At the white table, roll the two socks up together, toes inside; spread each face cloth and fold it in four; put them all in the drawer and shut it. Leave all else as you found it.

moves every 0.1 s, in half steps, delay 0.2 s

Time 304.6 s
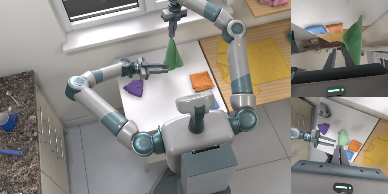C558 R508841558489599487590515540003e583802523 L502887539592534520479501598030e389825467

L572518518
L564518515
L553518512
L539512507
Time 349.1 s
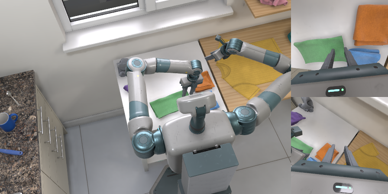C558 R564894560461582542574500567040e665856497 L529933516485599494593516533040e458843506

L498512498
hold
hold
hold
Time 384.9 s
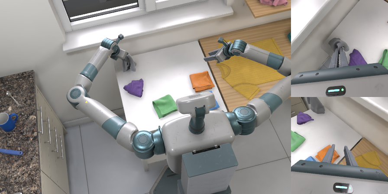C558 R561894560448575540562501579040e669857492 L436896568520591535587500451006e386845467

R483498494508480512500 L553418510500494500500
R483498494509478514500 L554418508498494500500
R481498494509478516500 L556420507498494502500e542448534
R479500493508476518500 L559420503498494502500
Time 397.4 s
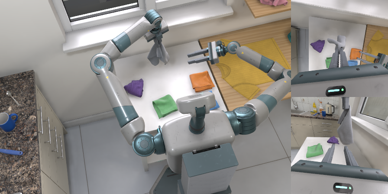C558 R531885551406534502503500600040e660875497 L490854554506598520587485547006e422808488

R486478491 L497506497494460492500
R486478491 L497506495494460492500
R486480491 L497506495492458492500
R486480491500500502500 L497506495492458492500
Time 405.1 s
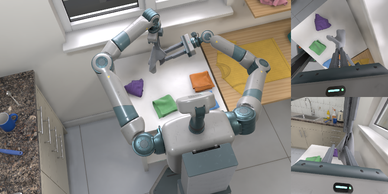C558 R496874550407530478477500597040e627876519 L489859554509599510522488597006e423809488

R498498498500500498493
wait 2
R498498498500500500493
hold
R500498498500500500493
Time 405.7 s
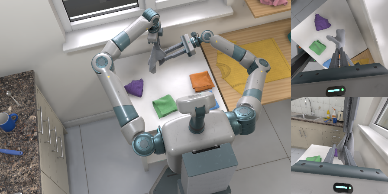C558 R496874550407531478477500597033e627876520 L489859554509599510522488597006e423809488

hold
R500498498500500500493
hold
R499498496500500500496
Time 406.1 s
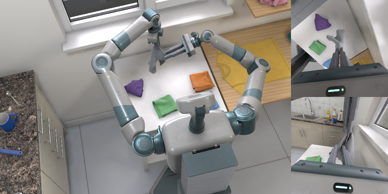C558 R496874550407531478477500597019e627876520 L489859554509599510522488597006e423809488

hold
R499498496500500500497
hold
hold
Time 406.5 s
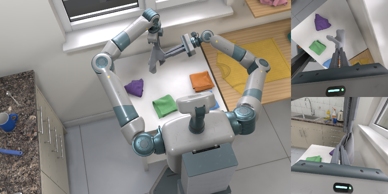C558 R496874550407531478477500597005e627876519 L489859554509599510522488597006e423809488

hold
hold
R498498498500500500504 L498498498500500500530
hold
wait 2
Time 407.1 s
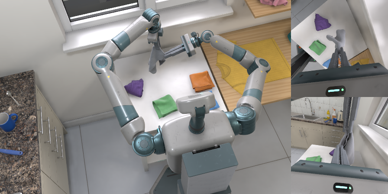C558 R496874550407531478477500597003e627876519 L489859554509599510522488597024e423809489

hold
hold
hold
hold
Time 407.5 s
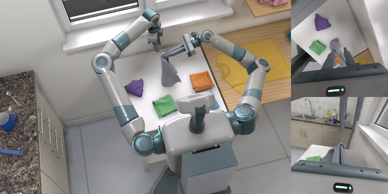C558 R496874550407531478477500597003e627876519 L489859554509599510522488597036e423809489

hold
hold
R502496498 L497492495500498498500
R504496499500500498500 L493482494501498496500
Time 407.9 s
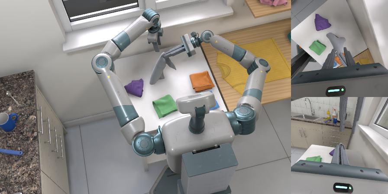C558 R496874550407531478477500597003e627876519 L489859554509599510522488597036e423809489

R510492500503500497500 L485464495499496494500
R516488502504500493500 L475448492498492491500
R521482505505500489500 L459438489497486485500
R525474506504500484500 L447438482497482479500
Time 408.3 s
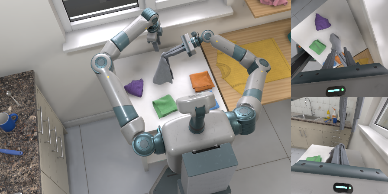C558 R497874550408531478477500597003e627875520 L488857554511599510520488597036e422808488

R521470505505500479500 L435456477496478472500
R516464504506500475500 L429478472494474470500
R512462503506500473500 L425500469493472470500
R509458504506500473500 L424512466493472470500
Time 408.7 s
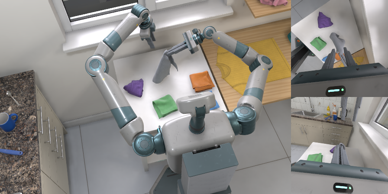C558 R501870552410538479477500597003e629869521 L481847552520598510510488599036e415807483

R509456504506500473500e477420519 L424518464493472470500
R509452504508500473500e476422517 L424520464493472468500
R507452504508500473500e474420515 L428524465493472468500
R507454504508500473500 L434528467493474468500
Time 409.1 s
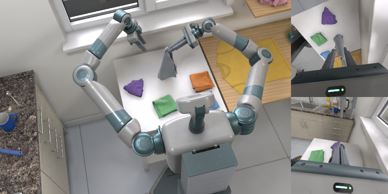C558 R503864552417552480477500597003e627857524 L468848547535593510493492599036e399813474

R505454503506500473500 L441534470497478467500
R505456503507500471500 L447538472502482466500
R503456505507500469500 L448548474506486462500
R500456502509500467500 L452560475509490461500
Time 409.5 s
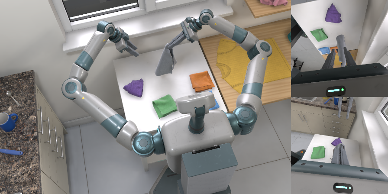C558 R504857553426565482477500597003e623844526 L457853542549586513477498597036e385823462

R500456502510500465500 L458574478511492459500
R498458502510500465500 L468582480511492459500
R500464502510500465500 L481586485513492460500
R502470500508500467500 L498588491513492460500
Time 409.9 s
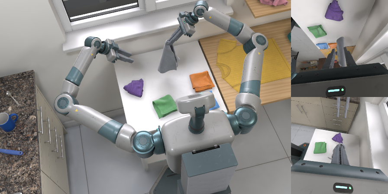C558 R504850554439577485477500597003e614831527 L449862539565573521470500595036e374837449

R502476498508502467500 L519590498515492462500
R504480499509502467500 L538592504514492464500
R502486498509500471500 L546582506513492468500
R502488498507500477500 L545568508510494474500
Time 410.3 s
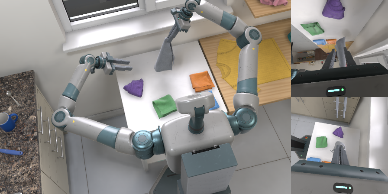C558 R503845555454588488477501597003e604820527 L447877537579555528466500594036e369851437

R502492498504500484500 L536546506506496481500
R504494499502500490500 L527528506505496489500
L518514502
hold
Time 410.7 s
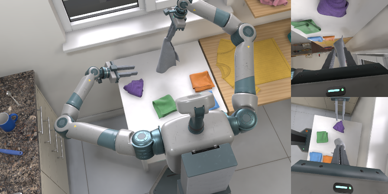C558 R503843555468594492477500597003e597813527 L454889538585540534463500593036e369863435

hold
hold
hold
hold
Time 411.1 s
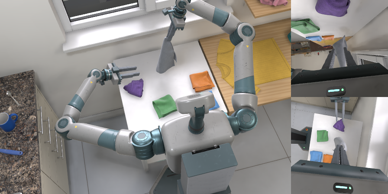C558 R503843555470595492477500597003e595812526 L456891539586537536462500592036e369865434

hold
R507500497 L504496499
L506496499
hold
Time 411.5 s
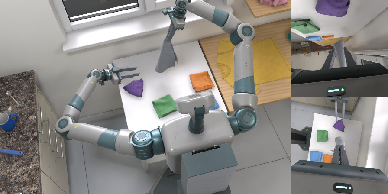C558 R503843555470595492477500597003e595812526 L456891539586537536462500592036e369865434

hold
hold
L502498498
hold
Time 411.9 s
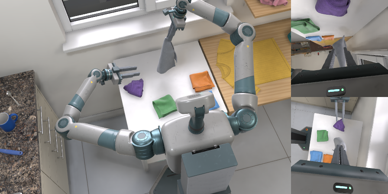C558 R504844555470595492477500597003e596812526 L456891539586537536462500592036e369865435

hold
hold
hold
hold
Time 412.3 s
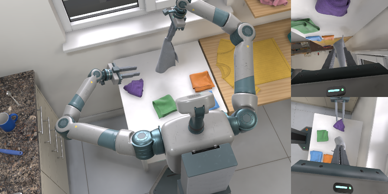C558 R504844555470595492477500597003e596812526 L456891539586537536462500592036e369865435

hold
hold
hold
hold
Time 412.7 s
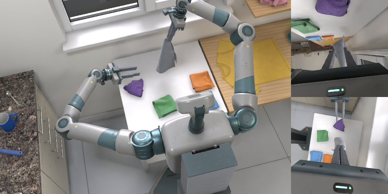C558 R504844555470595492477500597003e596812526 L456891539586537536462500592036e369865435

hold
hold
hold
hold
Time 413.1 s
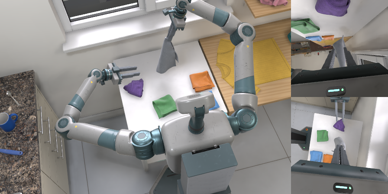C558 R504844555470595492477500597003e596812526 L456891539586537536462500592036e369865435

hold
hold
hold
hold
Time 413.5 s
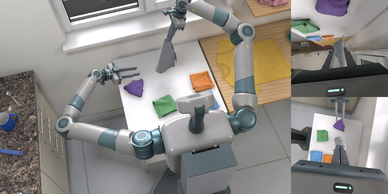C558 R504844555470595492477500597003e596812526 L456891539586537536462500592036e369865435

hold
hold
hold
hold
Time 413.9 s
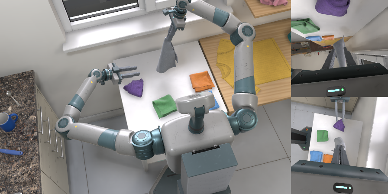C558 R504844555470595492477500597003e596812526 L456891539586537536462500592036e369865435

hold
hold
hold
hold
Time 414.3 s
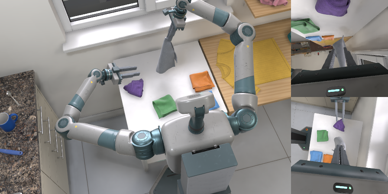C558 R504844555470595492477500597003e596812526 L456891539586537536462500592036e369865435

hold
hold
hold
hold
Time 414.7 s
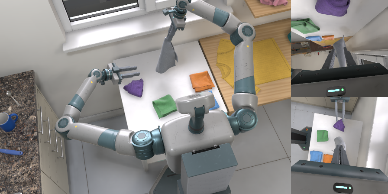C558 R504844555470595492477500597003e596812526 L456891539586537536462500592036e369865435

hold
hold
hold
hold
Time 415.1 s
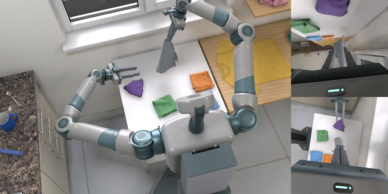C558 R504844555470595492477500597003e596812526 L456891539586537536462500592036e369865435

hold
hold
hold
hold
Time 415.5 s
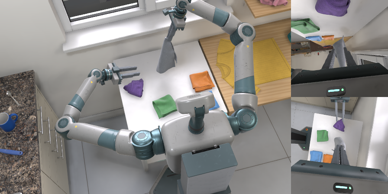C558 R504844555470595492477500597003e596812526 L456891539586537536462500592036e369865435

hold
hold
hold
hold
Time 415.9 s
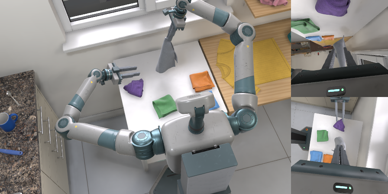C558 R504844555470595492477500597003e596812526 L456891539586537536462500592036e369865435

hold
hold
hold
hold
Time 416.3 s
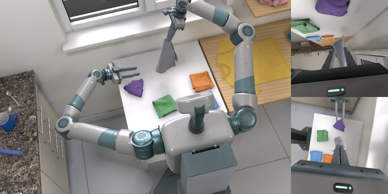C558 R504844555470595492477500597003e596812526 L456891539586537536462500592036e369865435

hold
hold
hold
hold
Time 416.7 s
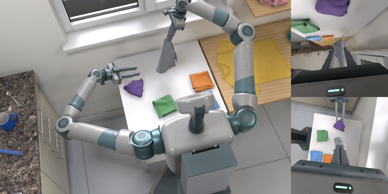C558 R504844555470595492477500597003e596812526 L456891539586537536462500592036e369865435

hold
hold
hold
hold
hold
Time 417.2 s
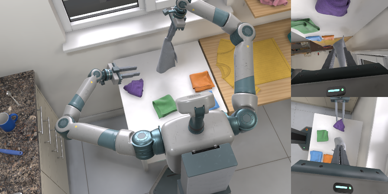C558 R504844555470595492477500597003e596812526 L456891539586537536462500592036e369865435

hold
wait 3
R502498498500504500500 L502498498500500500496
R502498498500508500500
R503496497500514498500 L504498501500502500500
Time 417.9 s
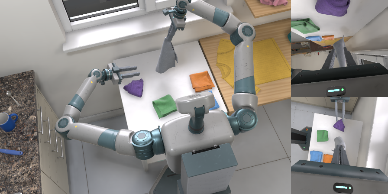C558 R504844555470595492477500597003e596812526 L456891539586537536462500592035e369865435

R503496497498520498500
R503496497497530497500 L506498501
R503496497495538497500 L506496501500502498500
R503494497495544495500 L508496502
